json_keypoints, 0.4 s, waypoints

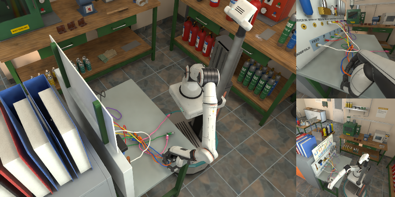R 470 445 34, 55 12 -83, 22 -98 0, 0, tips 24 54 154, 26 76 157, 9 64 89, -15 61 79, -31 59 72. Base. Camera 831 953 1409, -26 -58 -77, -92 39 1
{"arm": {"points": [404.0, 430.9, 133.8, 467.5, 455.0, 34.3, 471.8, 435.4, 34.3], "thumb": [24.3, 53.6, 154.0], "index": [26.3, 75.7, 156.7], "middle": [9.3, 64.0, 88.7], "ring": [-14.6, 61.4, 79.3], "little": [-31.2, 59.3, 71.9]}, "base": [0.0, 0.0, 0.000]}

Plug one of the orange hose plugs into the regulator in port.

{"arm": {"points": [390.2, 470.8, 152.8, 450.9, 501.2, 53.3, 457.3, 481.8, 53.4], "thumb": [26.4, 67.6, 147.5], "index": [29.5, 61.2, 148.3], "middle": [9.2, 63.5, 89.0], "ring": [-14.5, 61.2, 79.2], "little": [-30.5, 59.0, 72.5]}, "base": [-0.1, 0.0, 0.000]}
